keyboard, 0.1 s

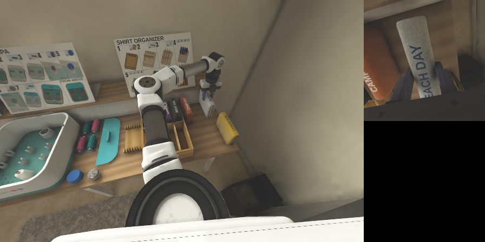R 157 495 577, 0 100 0, 98 0 22, 39. Base. Camera 643, 0 78 62, 100 0 0

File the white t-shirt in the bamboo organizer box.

> a1 r21 s1 x13
